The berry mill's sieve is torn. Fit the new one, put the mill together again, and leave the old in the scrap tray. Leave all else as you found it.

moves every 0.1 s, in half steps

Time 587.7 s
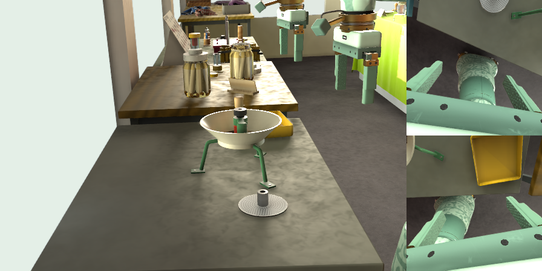C519 R558564594500600500484500599110e630513584 L572566489500600500484500599110e643511477

hold
hold
Le496500483
hold
hold
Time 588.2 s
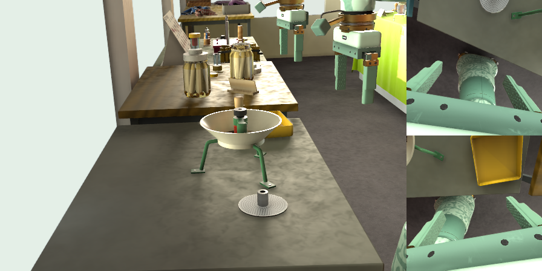C519 R558564594500600500484500599110e629513584 L572567489500600500484500599110e643511475

hold
hold
B501499499
B505495495
B512489488
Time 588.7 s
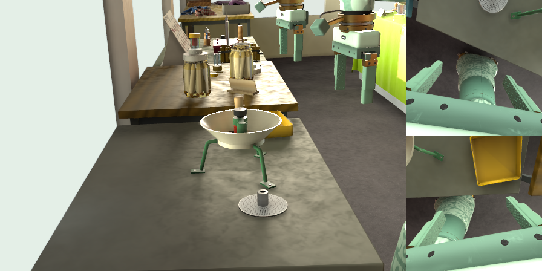C519 R557564595500600500485500599110e629513585 L572566489500600500484500599110e641511476

B519482482
B522479478
R497502503 B522478478
L502498500 B519482481
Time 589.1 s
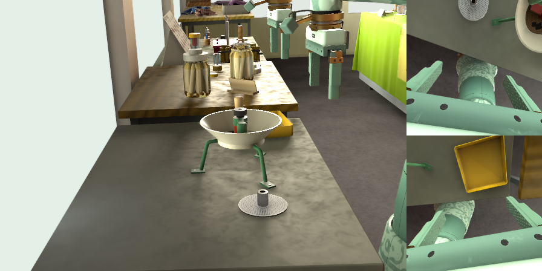C519 R551564608500600500491500600110e622513593 L559567502501600500490500600110e628511484

B514487487
hold
hold
hold
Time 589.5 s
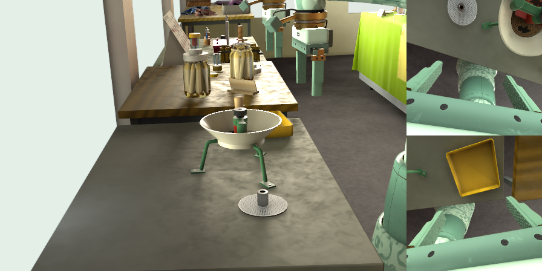C519 R549564614500600500493500600110e620513597 L554567507501600500493500600110e623512488

hold
hold
hold
Le495500485
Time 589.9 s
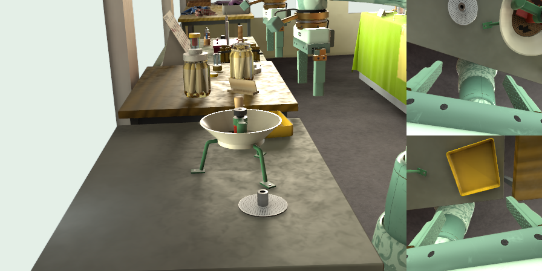C519 R549564613500600500493500600110e620513597 L554566507500600500493500600110e623512487

Le485496458
L500498498e477492437
Le472486432
Le468480433
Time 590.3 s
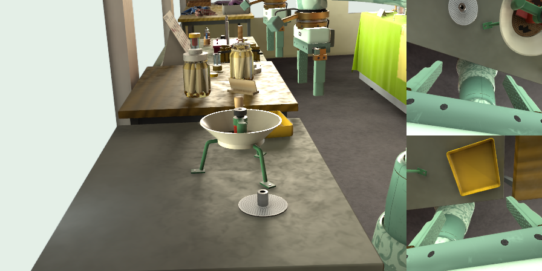C519 R549564613500600500493500600110e620513597 L554566507500600500493500600110e619510476

Le465474437
Le462468440
Le459464444
L500500498e466470460
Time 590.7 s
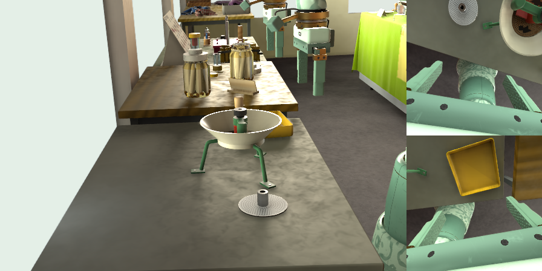C519 R549564613500600500493500600110e620513597 L555566507500600499493501600110e611504464

Le484486480
hold
hold
hold
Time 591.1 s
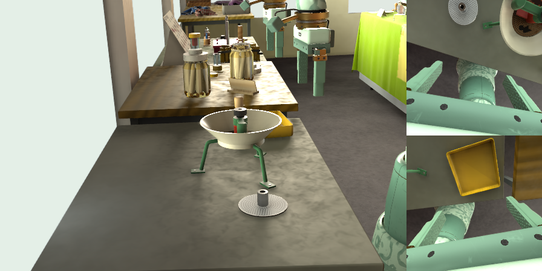C519 R549564613500600500493500600110e620513597 L555566507500600500493500600110e609502461

hold
R500502500 L500498500
R500508500e500508500 Le498506498
R500516500e500516500 Le497514495
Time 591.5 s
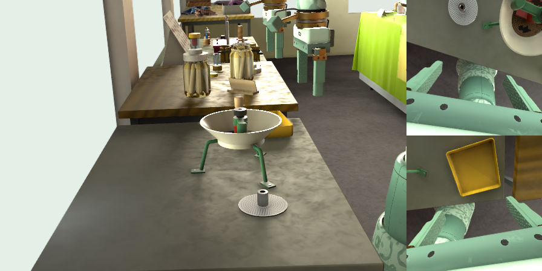C519 R549565613500600500493500600110e620514597 L555566507500600500493500600110e609502461

R502522500e500526500 Le497522493
R502526500e500530500 L500496500e495526493
R500532500e500534500 Le494528490
R500536500e500538500 L502498500e492530490
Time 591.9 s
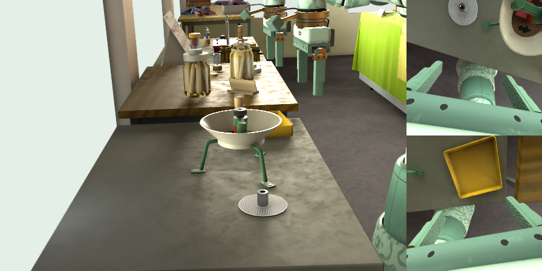C519 R549572613500600500493500600110e620520597 L555566507500600500493500600110e608507460

R500540500e500542500 Le492534492
R500540498e500544500 Le490534492
R500540498e500544500 Le488534491
R502540500e500542502 Le488532491
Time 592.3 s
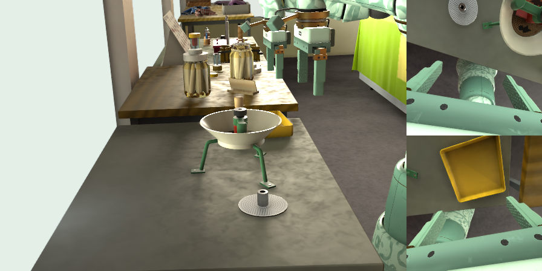C519 R549581613500600500493500600110e620529597 L555566507500600500492500600110e607515457

R502536500e500540502 Le487528493
R500532500e500534500 L500500500e487524493
R500528500e498530500 Le489520493
R500522500e498524500 Le491516494
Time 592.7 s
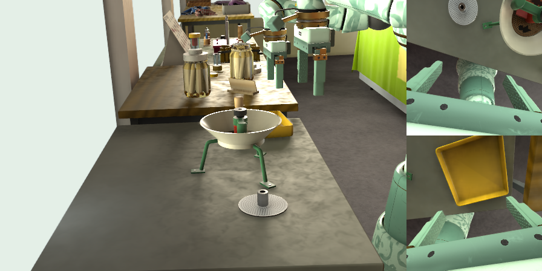C519 R549587613500600500493500600110e620537597 L555566507500600500492500600110e604520456

R500514500e500516500 L500502500
R500508500e500508500
L502500500
hold
hold
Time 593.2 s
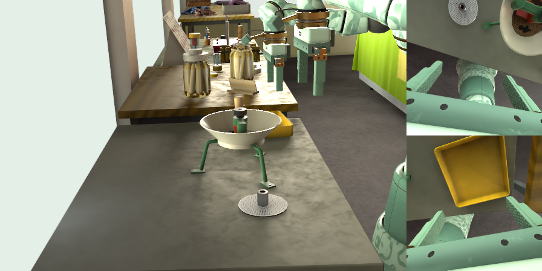C519 R549589613500600500493500600110e620539597 L555566507500600500492500600110e603522455

hold
R502498500
hold
Re499512504 Le495506497
Re498520508 L500498500e489512493
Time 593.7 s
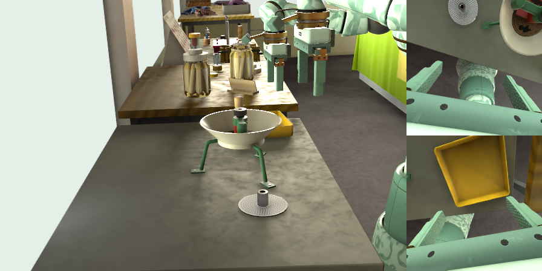C519 R549589613500600500493500600110e620540597 L555566507501600500492500600110e603522455

Re498526510 Le487514493
Re497528514 Le485514493
R500498500e496532516 Le484516490
Re495536521 Le480516487
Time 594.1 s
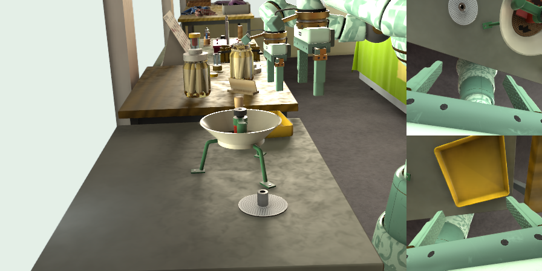C519 R549589613500600500493500600110e620546600 L554566507500600500492500600110e600525453

Re494538527 Le476516486
Re493542531 L502498500e474516486
Re491542539 Le472514486
Re489540547 Le471512485
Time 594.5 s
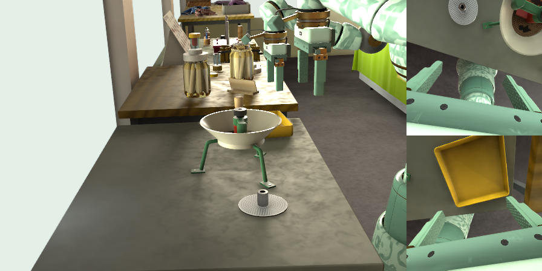C519 R549588613500600500493500600110e618554606 L555566507500600500492500600110e595529450

Re490538555 Le471510485
Re486532571 Le471508485
R500500500e485520595 Le471508485
Re481512604 Le472506488
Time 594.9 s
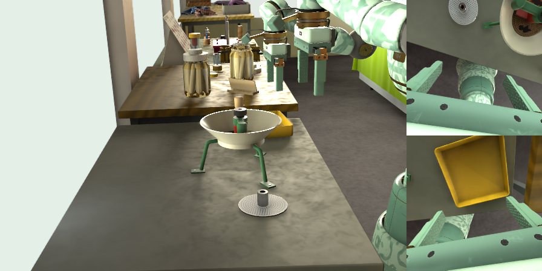C519 R549588613500600500493499600110e616561621 L555566507500600500492500600110e589531447

Re477506593 Le472506488
R502500500e477506575 L500500500e472506488
Re479506559 Le476504490
R500500500e482504543 L502500500500500500500e479504493
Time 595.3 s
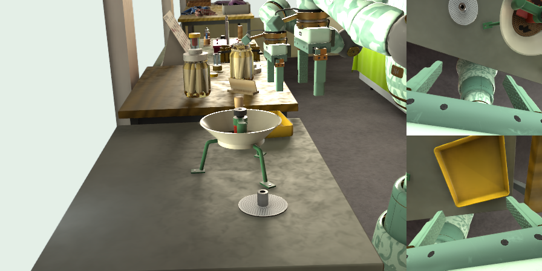C519 R549588613500600500493500600110e611563638 L554566507501600500492500600110e583532444

R500502500e485504531 L502500500e485504495
Re489504522 Le489504495
L500502498
Re496502509 Le494502499
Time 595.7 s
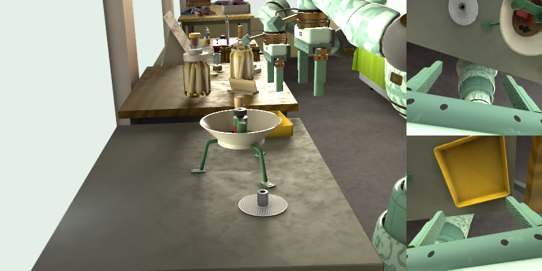C519 R549589613500600500493500600110e608563643 L554566507500600500492500600110e581533443

R502500500
hold
hold
hold
L487502511500508500460
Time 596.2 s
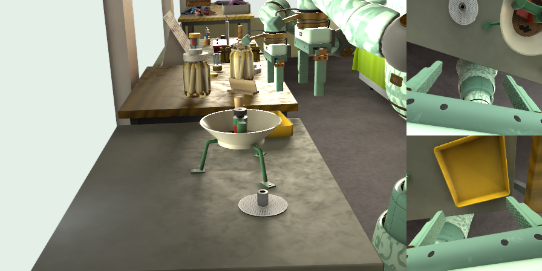C519 R549589613500600500493500600110e608563644 L555566507500600500492500600110e580533443

L470504522500518500460e482494527
L453506535498526500460e475494539
L441508542500532500469e472496553
L436510547500536500500
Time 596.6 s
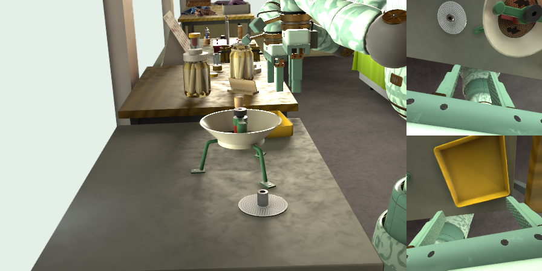C519 R549589613500600500493500600110e608563644 L545568514501600500510500599043e575532451

L436510547500536502500e477504567
L434508547500538502500e479502567
L434506547502538502500e481504574
L434508549502536502500
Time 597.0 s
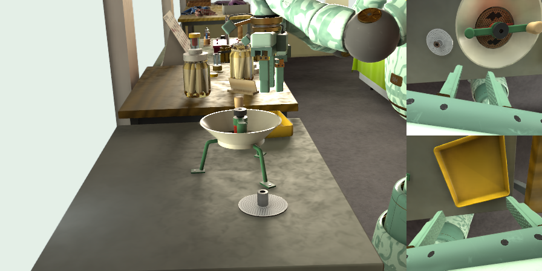C519 R549589613500600500493500600110e608563644 L531570523501600499537500593043e570532466

L436508547500536502500
L443508543500532502500
L453506535502526502500
L470504522502518502500
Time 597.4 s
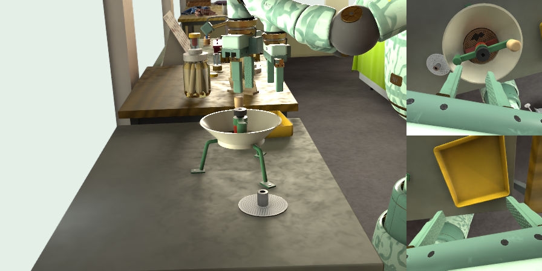C519 R549589613500600500493500600110e608563644 L519572532501600499557500582043e568532483

L485502511500510502500
L493500505
hold
L500498500502500502500
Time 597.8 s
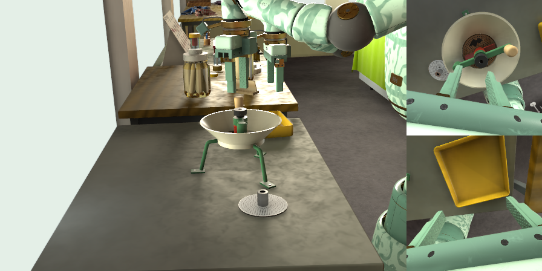C519 R549589613500600500493500600110e608563644 L517572534500600499560500580043e568531486

hold
hold
L503516505500508500500
L506534512500516500500
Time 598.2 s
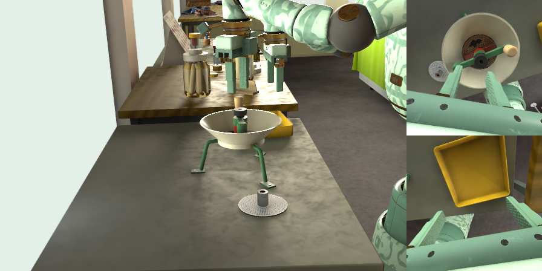C519 R549589613500600500493500600110e608563644 L517572534500600500561500579043e569532486

L507546516500520500500
L506550518500522500500
L505546513500516500500
L503538505500508500500
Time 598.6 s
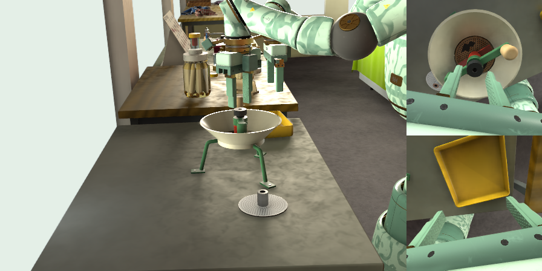C519 R549589613500600500493500600110e608563644 L518582537500600500572500569043e571536489

L502530500
L502524500
L500514500
L500504500
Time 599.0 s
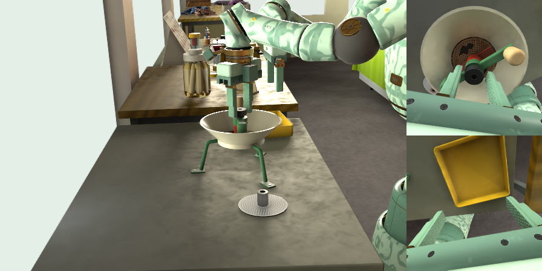C519 R549589613500600500493500600110e608563644 L518589538500600500573500568043e572538490

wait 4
L502498500
hold
hold
hold
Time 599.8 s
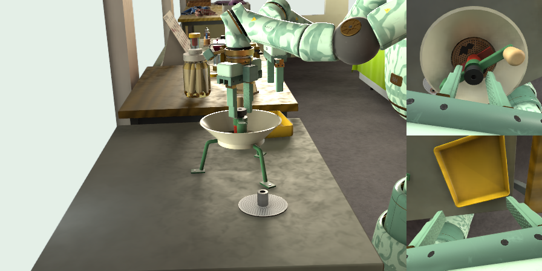C519 R549589613500600500493500600110e608563644 L518588538500600500573500568043e572538490

L500498498500456500460
L500498498500410500460
L500498500500390500460
L500498500500388500500
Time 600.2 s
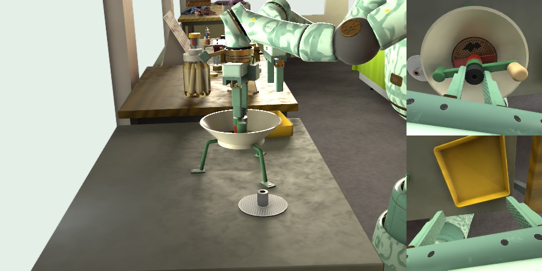C519 R549589613500600500493500600110e608563644 L518588538500600500530500595030e572538490

L500500500500386502500
L500500500500388502500
L500500500502388500500
L500500498502388500500
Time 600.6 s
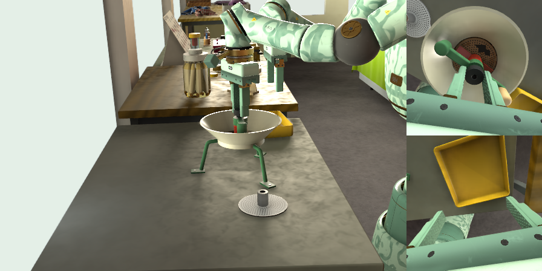C519 R549589613500600500493500600110e608563644 L518588538500600500450501587030e573539491

L500500498500388502500
L500500498500396502500
L500500498502434502500
L500500498500474502500
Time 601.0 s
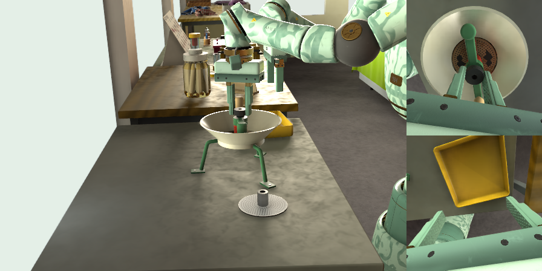C519 R549589613500600500493500600110e608563644 L518588538500600500406501535030e573540491

hold
hold
L502500498500546500510
L502500498500592500509
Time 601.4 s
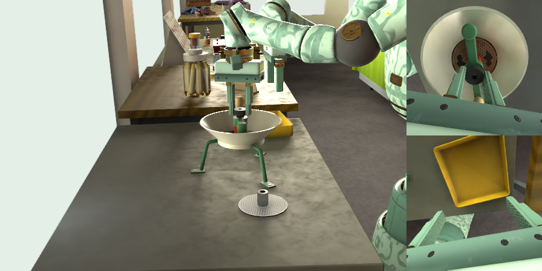C519 R549589613500600500493500600110e608563644 L518588538501600500410501544038e573540491

L500498498500610502500
L500498500500610502500
L500498500500608500500
L500500500500610498500
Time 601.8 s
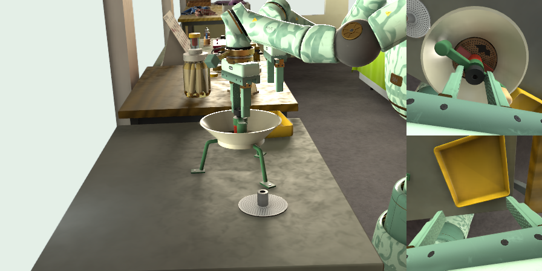C519 R549589613500600500493500600110e608563644 L518588538500600500469500595039e573539490

L500500500500610500500
L502498500500608500500
L502498500498608500500
L500500500498610500500
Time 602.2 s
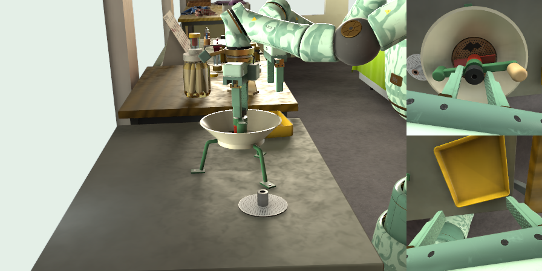C519 R549589613500600500493500600110e608563644 L518588538500600500547500588039e572539490

L500500500500610500500
L500498498500608500500
L502498500500608500500
L502498500498610500500
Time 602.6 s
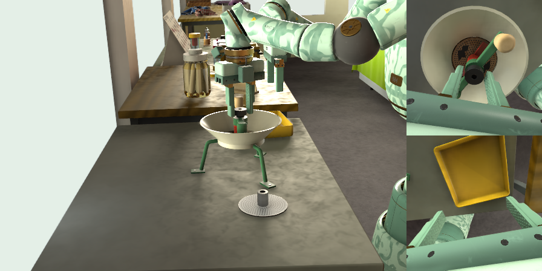C519 R549589613500600500493500600110e608563644 L518588537500600500596500528039e572538489

L500498500498610500500
L500500500500610500500
L502500500500608500500
L502500500500608500500
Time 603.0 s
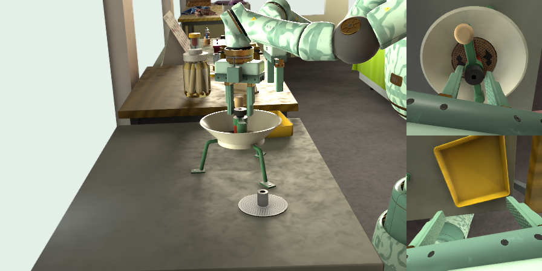C519 R549589613500600500493500600110e608563644 L518588538500600500586500450039e572538489

L500498500500608500500
L500498500500610500500
L500500500498610500500
L500500498498610500500
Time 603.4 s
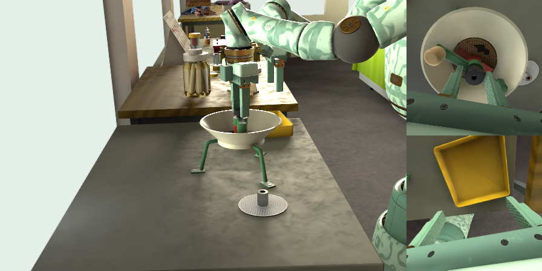C519 R549589613500600500493500600110e608563644 L518588538500600500524500403039e571537489

L502498500500610500500
L502498500500608500500
L500500498500608500500
L500500498500610500500
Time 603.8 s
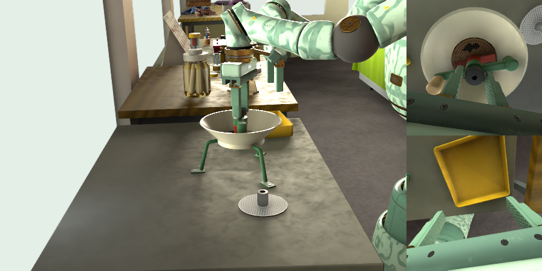C519 R549589613500600500493500600110e608563644 L518588538500600500447500415039e571537489

L500500500500610500500
L500498500498594500461
L500498500500520500500
L502498500500440500500
